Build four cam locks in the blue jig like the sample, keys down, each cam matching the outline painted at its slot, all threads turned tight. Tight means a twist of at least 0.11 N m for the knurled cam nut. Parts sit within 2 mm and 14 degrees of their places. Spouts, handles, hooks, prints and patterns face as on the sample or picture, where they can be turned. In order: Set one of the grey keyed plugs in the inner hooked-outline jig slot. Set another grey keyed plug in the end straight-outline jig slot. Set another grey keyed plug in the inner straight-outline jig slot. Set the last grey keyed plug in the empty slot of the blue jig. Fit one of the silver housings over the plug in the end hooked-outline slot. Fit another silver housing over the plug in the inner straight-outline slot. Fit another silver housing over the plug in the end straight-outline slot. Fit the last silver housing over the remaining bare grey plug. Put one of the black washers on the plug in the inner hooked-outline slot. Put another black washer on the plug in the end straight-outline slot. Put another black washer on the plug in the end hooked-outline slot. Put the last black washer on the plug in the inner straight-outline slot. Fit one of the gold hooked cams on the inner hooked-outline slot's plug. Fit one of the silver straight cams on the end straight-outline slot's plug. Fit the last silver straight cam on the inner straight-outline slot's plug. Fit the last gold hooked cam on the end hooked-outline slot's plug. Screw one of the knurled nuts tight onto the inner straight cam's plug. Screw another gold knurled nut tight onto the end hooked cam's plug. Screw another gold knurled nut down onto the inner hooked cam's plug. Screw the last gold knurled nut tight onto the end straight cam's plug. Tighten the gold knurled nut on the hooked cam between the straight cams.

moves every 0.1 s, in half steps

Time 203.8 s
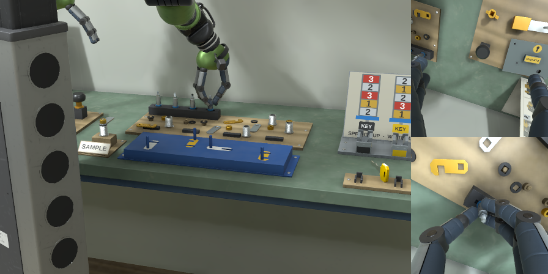C521 R507623652496600499407496463002t500490647i512510647m488509647e486534567 L412582654514599498402515510126t500575645i512426647m488426647e383530576

Rt500505497i500496498m500497498
Rt500509497i500495498
Rt500508498i500496499m500500499
Rt500506499i500496499m500498499
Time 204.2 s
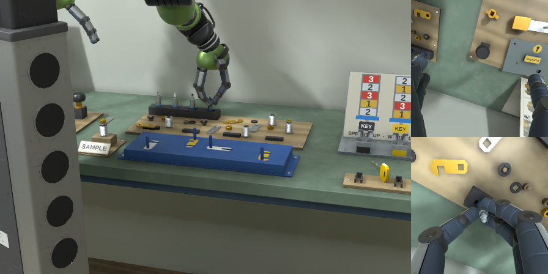C521 R507623652496600499407496463001t500492645i512510646m488509647e486534566 L412582654514599498402515510126t500575645i512426647m488426647e383530576

hold
hold
hold
R498482499t500505498m500496499
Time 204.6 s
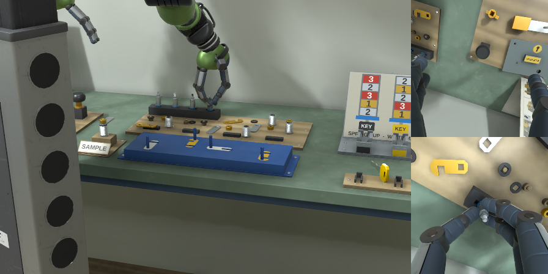C521 R507623652496600499407496463001t500492646i512511647m488509647e486534566 L412582654514599498402515510126t500575645i512426647m488426647e383530576

R499462494i500494498
R494442477
R490434450m500496498
R483444414499500502500
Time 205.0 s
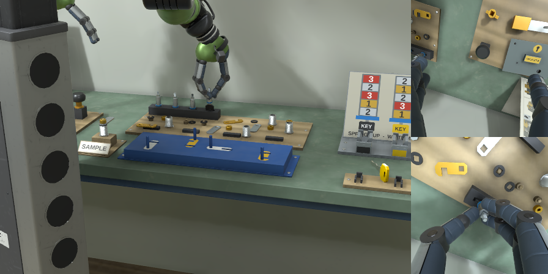C521 R506616650497600499407496463001t500492646i512511647m488509647e485535561 L412582654514599498402515510126t500575645i512426647m488426647e382530576

R480458383t500506497
R475470361m500495498
R474476352
R472478351499500502500
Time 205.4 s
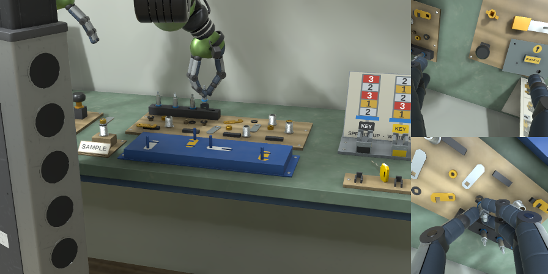C521 R503610631496600499407496463000t500492645i512511647m488509647e484538541 L412582654515599498402515510126t500575645i512426647m488426647e383530576

R472480351
R472480351
R472484351499500502500
R473502357
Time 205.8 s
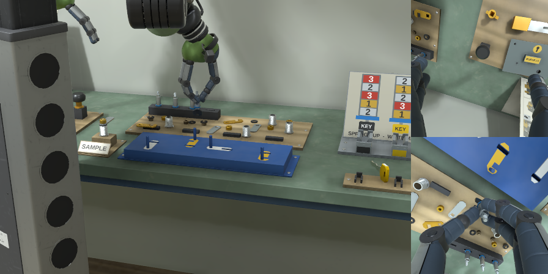C521 R498607609495600499407495463000t500492645i512511647m488509647e483536518 L412582654515599498402515510126t500575645i512426647m488426647e383530576

R477526369
R483550400499500502500
R488560435
R493550464
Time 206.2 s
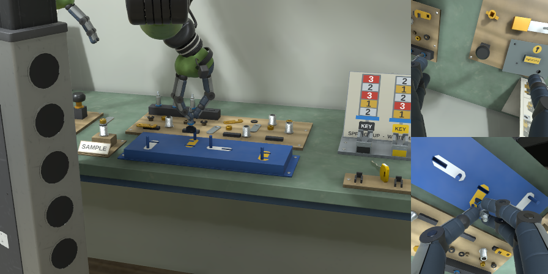C521 R495611592495600499407495463000t500492645i512511647m488509647e485531503 L412582654515599499402515510126t500575645i512426647m488426647e383530576

hold
hold
hold
hold
